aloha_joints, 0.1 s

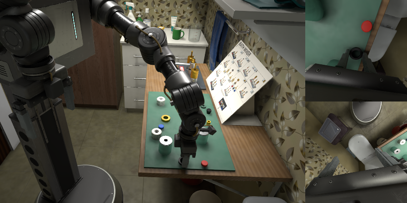R joints 142 38 -124 143 -59 25 -170, 350 -261 1210, 0 0 -100, 0 100 0, 110. L joints 80 -14 -121 31 -66 19 -13, 621 28 910, 0 0 -100, 43 -90 0, 39. Torso joints 861. Base. Camera 740 -531 1561, -34 74 -58, 90 44 4
[1.404, -0.248, -2.117, 0.541, -1.154, 0.330, -0.222, 0.35, 2.486, 0.670, -2.173, 2.504, -1.035, 0.432, -2.975, 1.00, 0.861, 0.000, 0.000, 0.000]

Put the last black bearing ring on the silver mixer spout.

[1.451, -0.124, -2.007, 0.760, -1.188, 0.214, -0.174, 0.28, 2.485, 0.666, -2.171, 2.504, -1.034, 0.433, -2.972, 1.00, 0.861, 0.000, 0.000, 0.000]
